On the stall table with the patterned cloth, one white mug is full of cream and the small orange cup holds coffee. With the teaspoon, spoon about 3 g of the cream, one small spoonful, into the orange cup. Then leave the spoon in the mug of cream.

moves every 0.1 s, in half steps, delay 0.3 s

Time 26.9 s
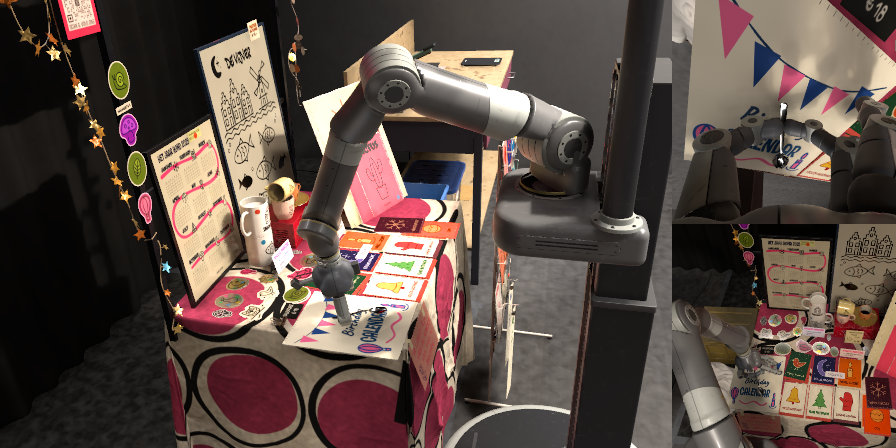C526 R489723570514598514484488598000t500487658i530600674m500509660r470606671e520569534

R506500443506466499500
R506500445504466499500
R506500445504466501500
R506498445506466501500
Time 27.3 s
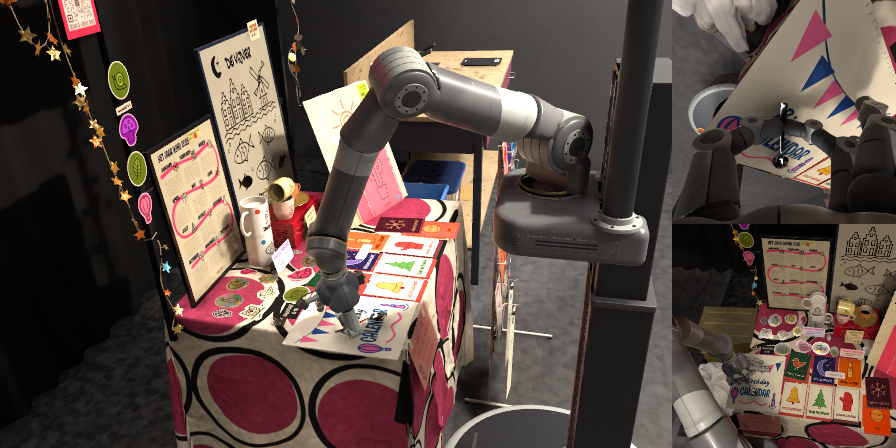C526 R490723558508597522459483590000t500487658i530600674m500509660r470606671e525568521

R506498445506468499500
R505500451504472499500
R505504465504478501500
R503506477504484501500
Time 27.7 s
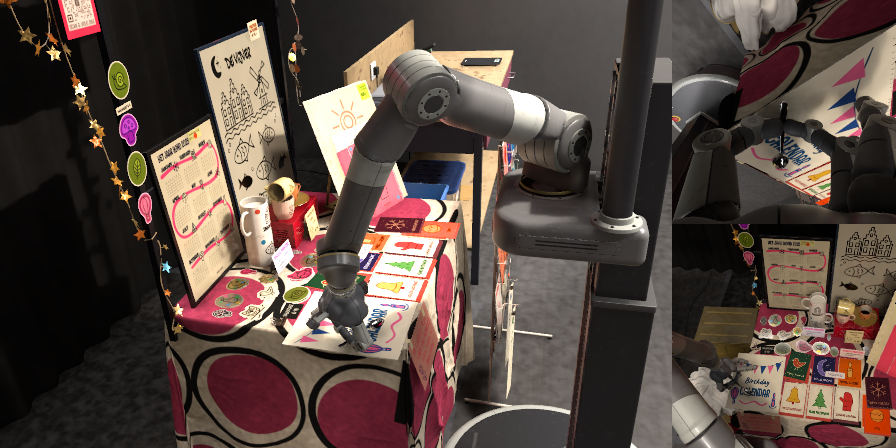C526 R491723545501596527437480575000t500487658i530600674m500509660r470606671e531568509

R502512488504492499500
R501518496504498499500
R500522500504502499500
R500520500504502501500
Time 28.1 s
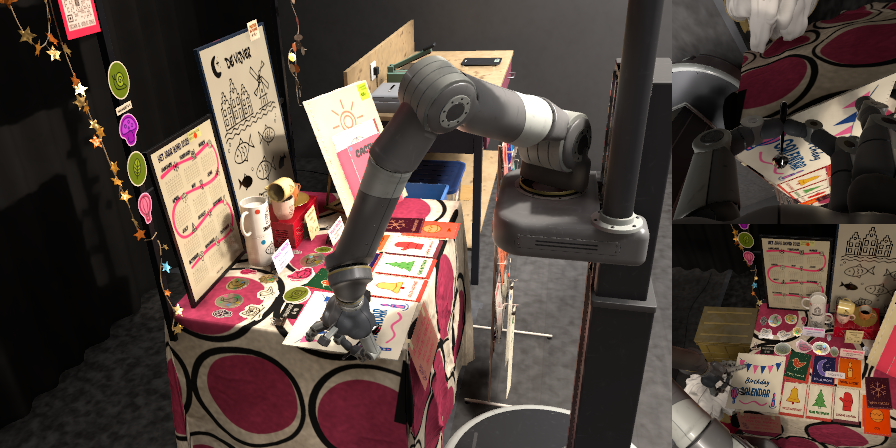C526 R492723537496595530424477561000t500487658i530600674m500509660r470606671e537569501

hold
hold
hold
R500500500
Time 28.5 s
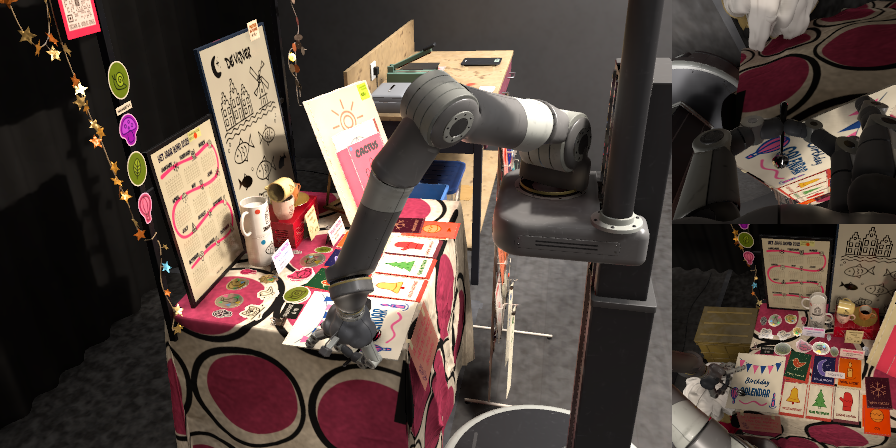C526 R492728536496594533424475561000t500487658i530600674m500509660r470606671e537575497

Rt500501500m500496498r500503498
Rt500501500m500499500r500501500
Rt500499500m500501500
Rt500497500m500503500
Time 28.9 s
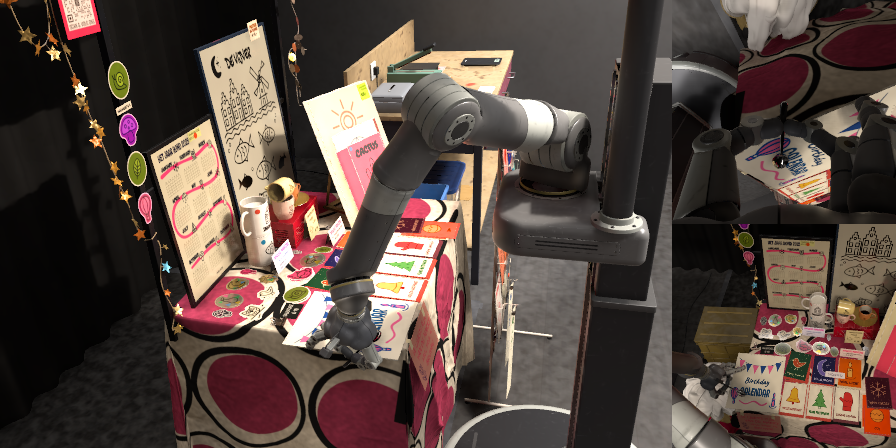C526 R492728536496594534424475560000t500487658i530600674m500509660r470606671e537575497

Rt500495500m500505500r500499501
Rt500493500i500504498m500508500r500502499
Rt500491500i500514491m500510500r500510493
Ri500516490
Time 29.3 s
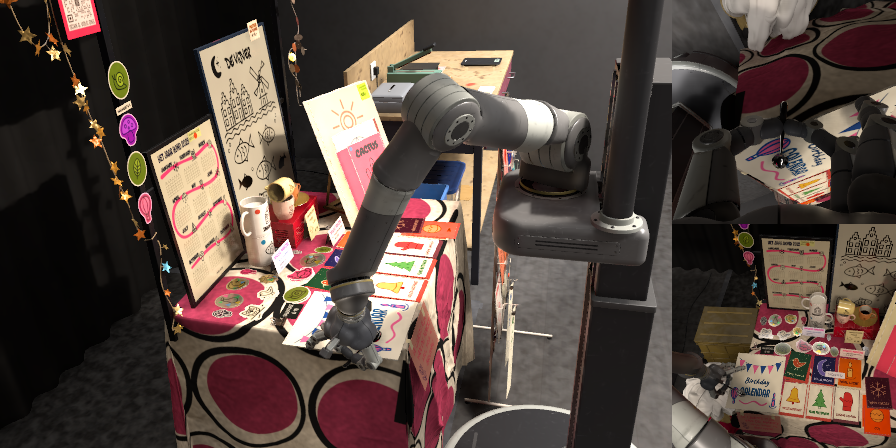C526 R492728536496594534424475560000t500486658i530600674m500509660r470606671e537575497

Rt500496500i500516489
Ri500511491r500506495
Ri500507494r500506495
Ri500504496
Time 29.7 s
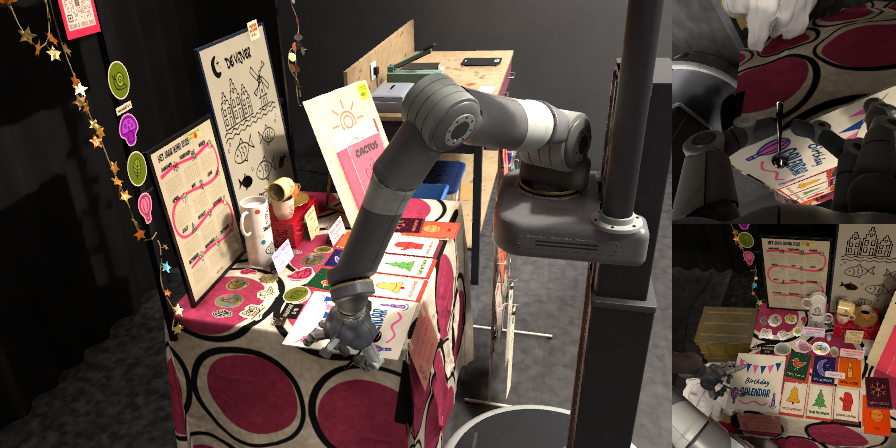C526 R492728536496594534424475560019t500478658i530612667m500520660r470614666e537575497

Ri500503497r500505496
Ri500505496r500505496
Rr500504496
Rr500503497
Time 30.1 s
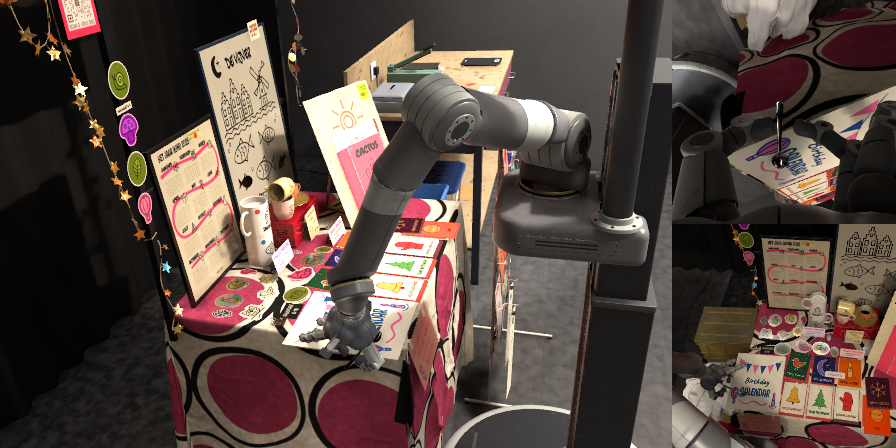C526 R492728536496594534424475560022t500476658i530621661m500521660r470619662e537575497

Rr500503497
Rr500505496
R500494500
R500480500r500503497
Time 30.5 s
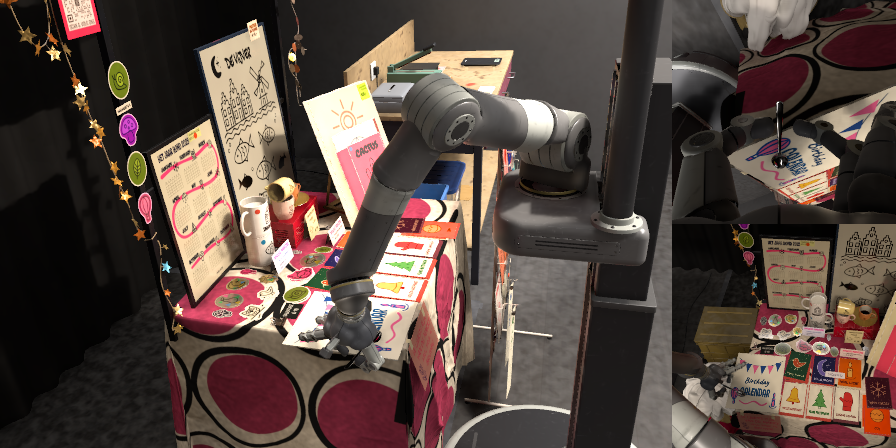C526 R492728536496594534424475560022t500476658i530623659m500521660r470621660e537575497

R500468498502500500500
R499466492507500503500
R500468486513502508500
R499470478520504511500
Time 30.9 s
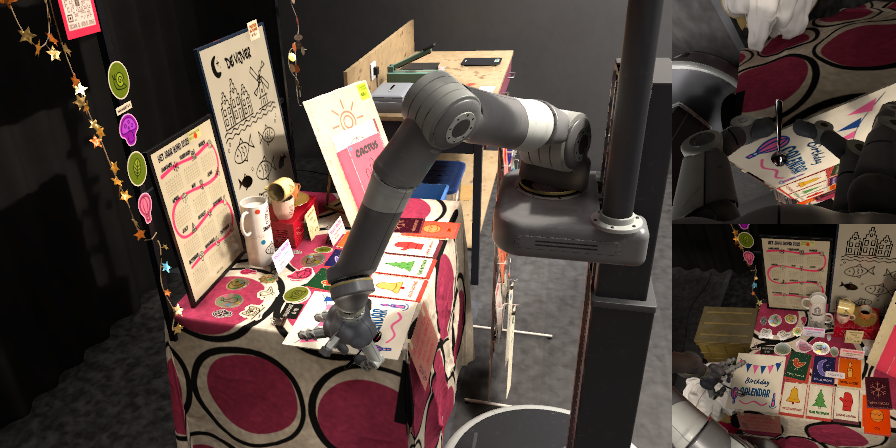C526 R492726536496594534424475560022t500476658i530623659m500521660r470625657e538573497

R499472476520504513500
R497476480518502512500
R498486488511500507500
R499494494505500503500
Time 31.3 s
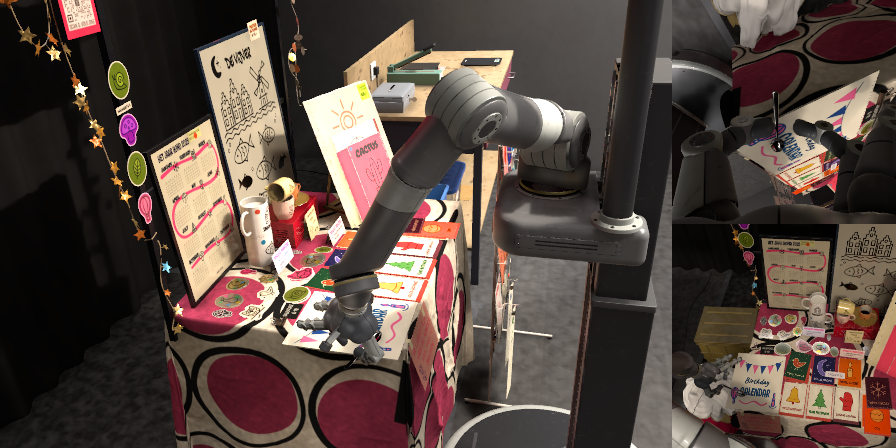C526 R492719534491590542427466559022t500476658i530623658m500521660r470625656e548573487

hold
hold
Rt500499501m500502501
Rt500488511m500513510
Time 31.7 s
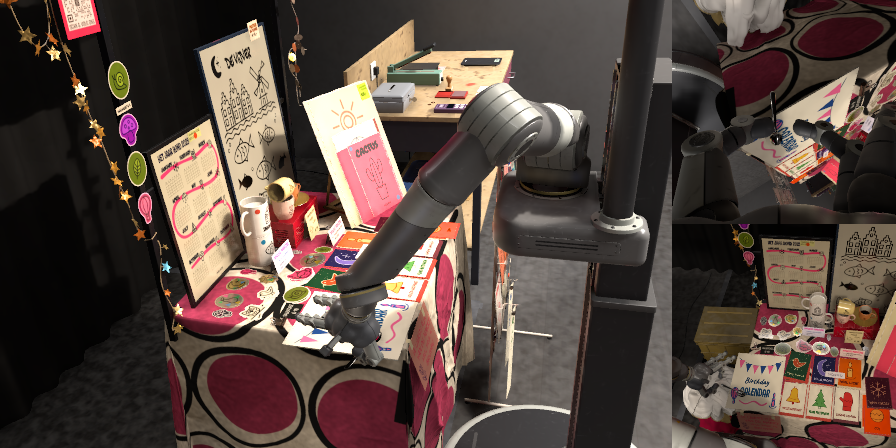C526 R491715531487586549430456557022t500476658i530623658m500521660r470625656e557577479

Rt500464521m500537519
Rt500446518m500557516
Rt500445507m500552507
Rt500466500
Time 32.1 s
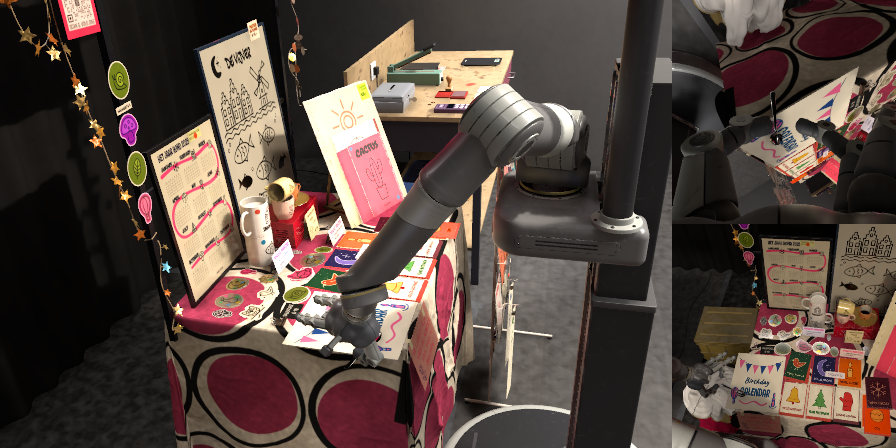C526 R491715531486586550430456557037t500470664i530623658m500530667r470625656e557577479

Rt500481496m500514497
Rt500492497
Rm500502499
hold
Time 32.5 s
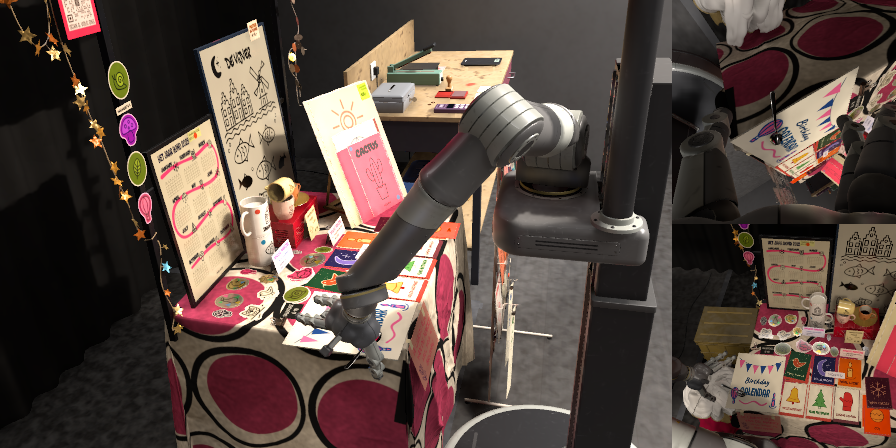C526 R491715531486586550430456556152t500413678i530623658m500588679r470625656e557577479

Re491492509
Rt500499500e482482519
Re475480526
Re474480528
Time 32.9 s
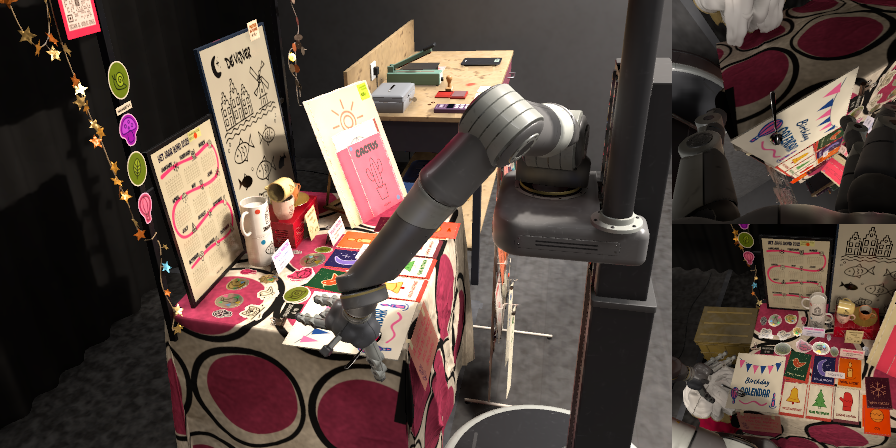C526 R491715531486586550430456556153t500408676i530623658m500590678r470625656e557577479

R500500500e476482528
Re476484528
Re476484528
Re476484530
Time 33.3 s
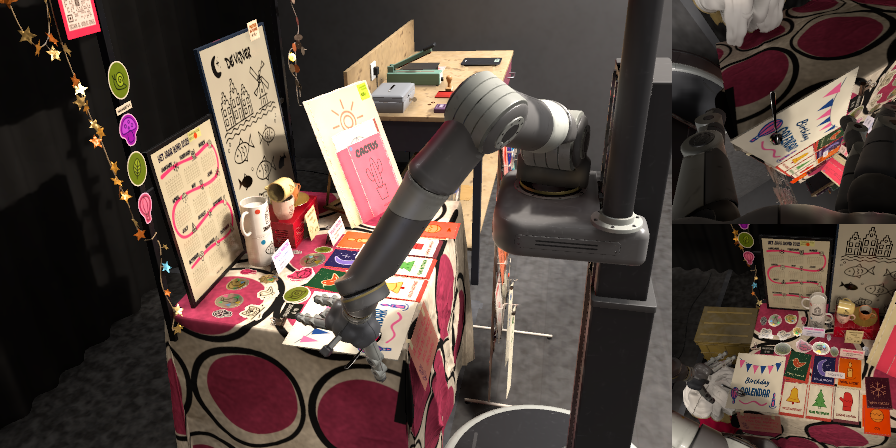C526 R491715531486586550430456556153t500407676i530623658m500590678r470625656e553573484

Re474486532
Re474486532
Re474488532
Re475488534
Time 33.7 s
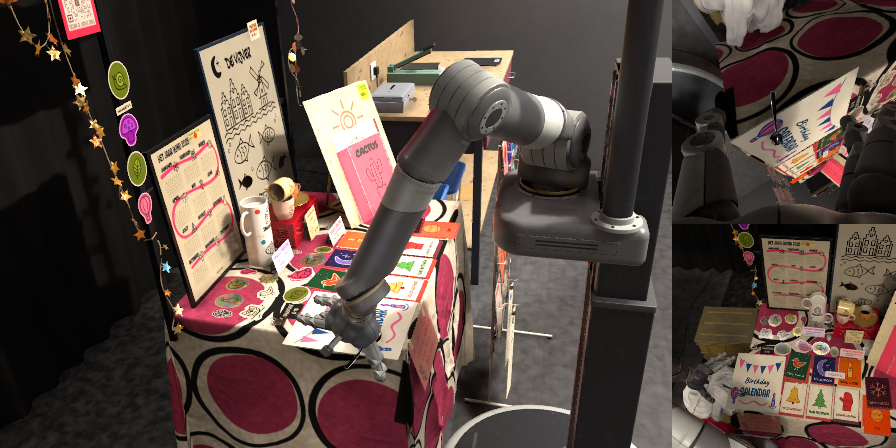C526 R491715531486586550430456556153t500407676i530623658m500590678r470625656e548569490

Re475490536
Re473490538
Re471492540
Re472492542
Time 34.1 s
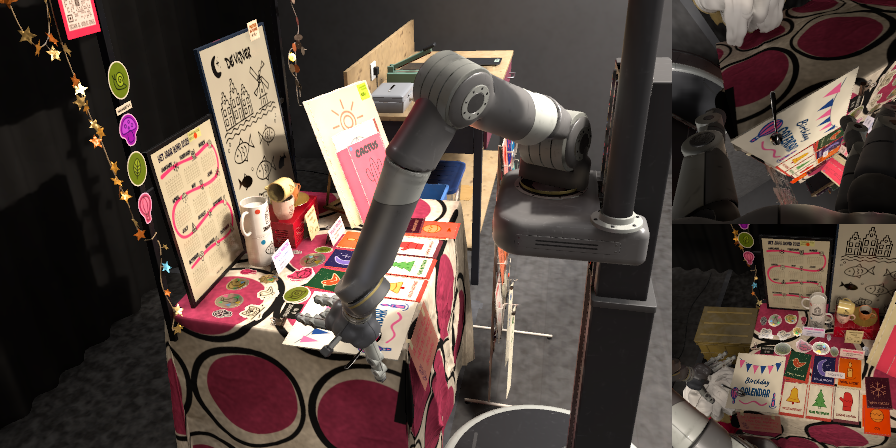C526 R491715531486586550430456556153t500407676i530623658m500590678r470625656e542566497

Re472496544
R502500500e472496546
Re471498549
Re472500546
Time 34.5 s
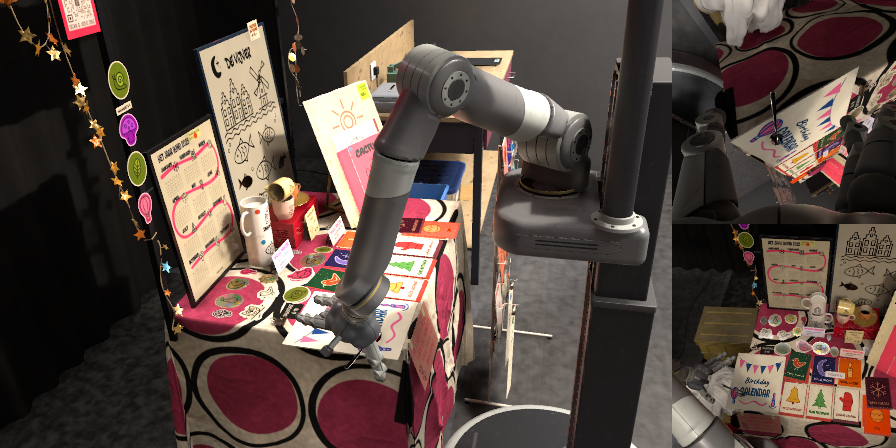C526 R491715531486586550430456556153t500407676i530623658m500590678r470625656e536564506

R500500500502500502500t500507500i500502498m500493500e479504533
R501498496509502507500t500512500m500488500
R503494490518504512500t500511500m500488500
R504492483525504517500t500509499i500502498m500489500
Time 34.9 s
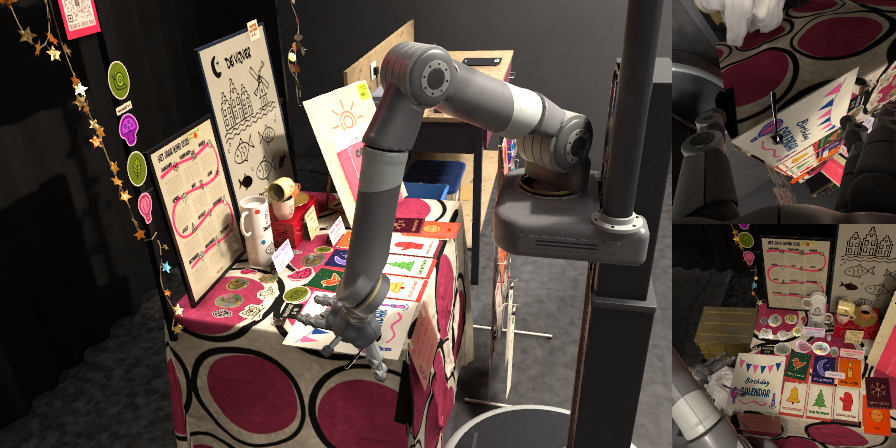C526 R491715531486585550430456556153t500407676i530623658m500590678r470625656e530564516

R503490481529504520500t500508499m500489500
R505492481531504522500t500507500m500489500
R505492481531504522500t500507500m500489500
R504492483532504524500t500507500m500489500
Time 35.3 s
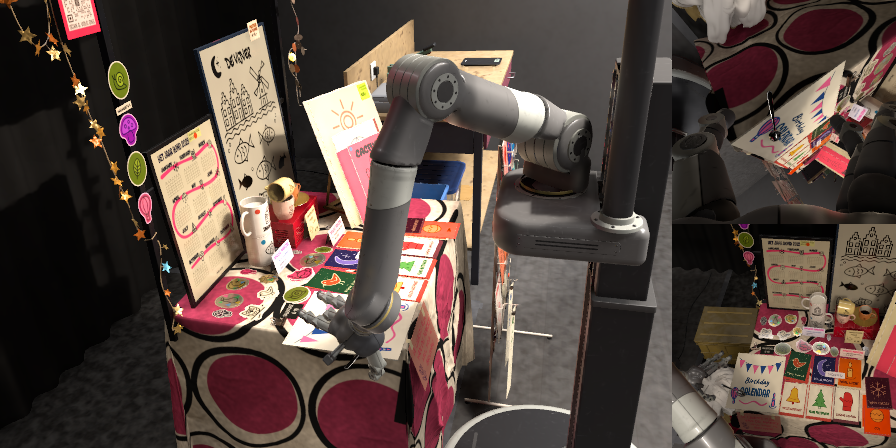C526 R492714528479576562437441551130t500421676i530622659m500574678r470625656e532567509

R504492483530504524500t500507500m500489500
R504492483529504522500t500508500m500489500
R504492483531506522500t500508500m500488500
R504494483531506522500t500509500m500488500
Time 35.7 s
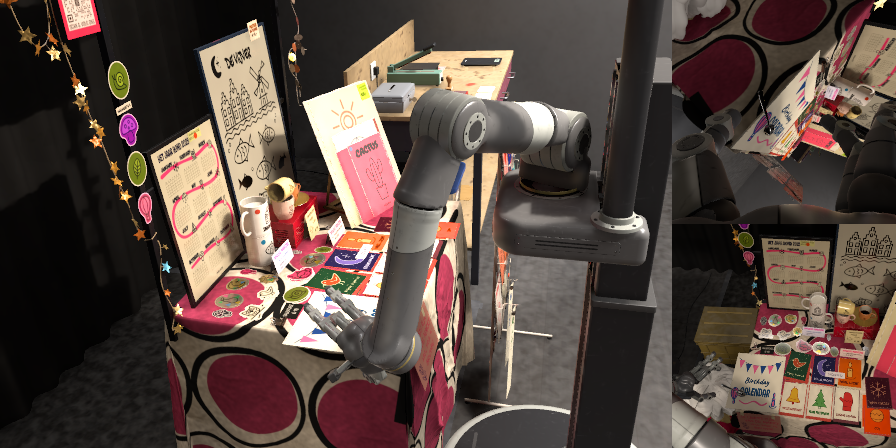C526 R492711525471555578450421537108t500429676i530622660m500560678r470625656e540579492

R504496485531504522500t500509500m500488500
R503496490531504522500t500510500m500488500
R501500492531504522500t500510500m500488500
R499502496531504522500t500509500m500488500
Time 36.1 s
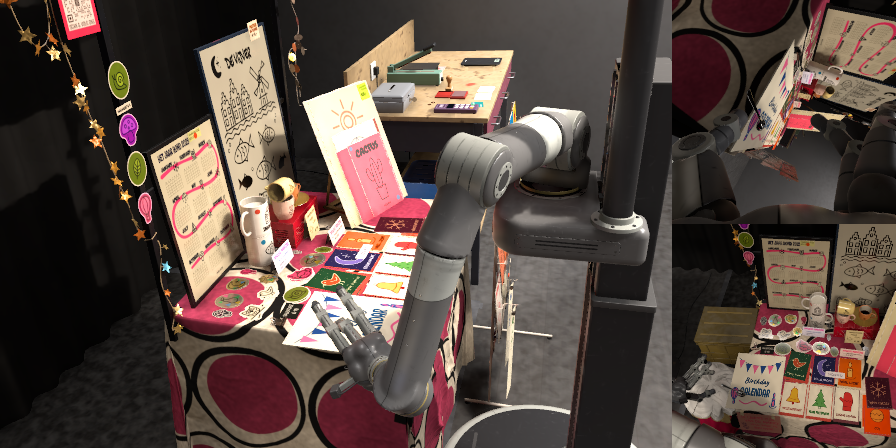C526 R493709521467530589466408519085t500438676i530622660m500546678r470625656e548594480

R500504498531504522500t500511499m500487499
R502504498531504522500t500511500m500494500
R502506498529504520500t500512500m500495500
R502504498522504515500t500512500
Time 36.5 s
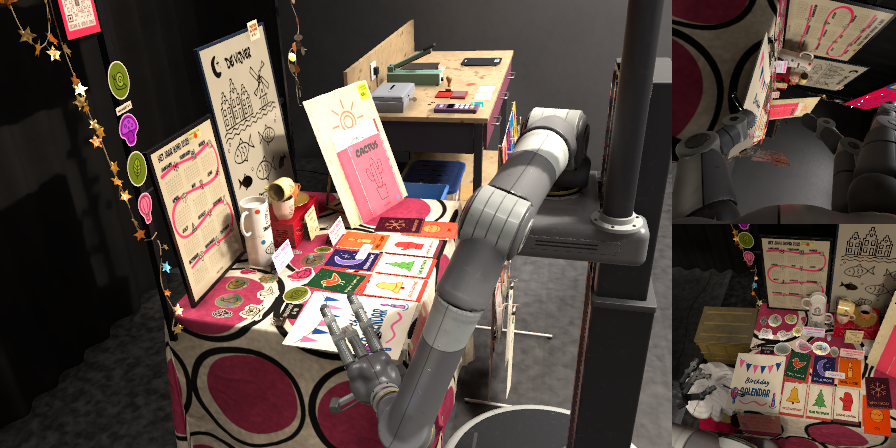C526 R493708519468503595483402497060t500449677i530622660m500532678r470625656e555615473

R500502500514502510500t500513500
R500500502507500505500t500513500
R500500502t500502499i500502498m500495499r500498502
Rt500503500i500503497m500499500r500500501
